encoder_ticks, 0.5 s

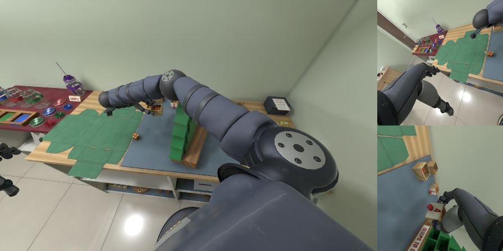R joints 89 8 -116 50 62 -104 68, 628 -249 143, -48 -54 -70, 75 -67 0, 44, tips 15 18 124, 24 77 125, 6 77 125, -9 40 58, -21 40 52. L joints 113 56 -91 130 76 -86 74, 460 181 332, 0 0 -100, -100 0 0, 96, tips 15 12 123, 21 -106 124, 4 -106 125, -13 -107 122, -28 -104 102. Torso joints 751. Base. Head -42 50. Camera 108 -50 618, 48 -43 -76, -67 -74 0
3056,2141,727,2622,2751,862,2821,44,15,18,124,24,77,125,6,77,125,-9,40,58,-21,40,52,3328,2684,1018,3522,2910,1074,2894,96,15,12,123,21,-106,124,4,-106,125,-13,-107,122,-28,-104,102,751,0,0,2048,1572,2616

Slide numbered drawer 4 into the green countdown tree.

3155,2334,665,2890,2924,783,3074,29,17,42,119,23,64,123,6,64,122,-10,41,57,-21,41,51,3329,2685,1018,3521,2911,1075,2892,96,15,12,123,21,-106,124,4,-106,125,-13,-107,122,-28,-104,102,750,0,0,2048,1572,2616
